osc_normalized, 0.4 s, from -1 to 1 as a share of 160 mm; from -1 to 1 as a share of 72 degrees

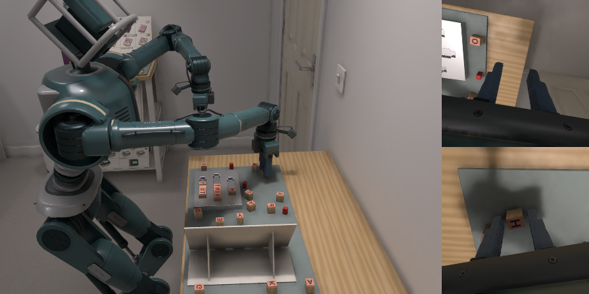R 558 29 38, -1 0 -100, 23 -97 0, 35. L 353 175 154, 1 0 -100, 8 100 0, 36. Base. Camera 373 -1108 751, 3 88 -48, 100 -5 -3

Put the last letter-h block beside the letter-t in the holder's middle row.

[-0.004, 0.003, -0.032, 0.003, -0.001, 0.001, 1.00, 0.000, 0.000, 0.000, 0.000, 0.000, 0.000, 0.35, 0.000, 0.000, 0.000]
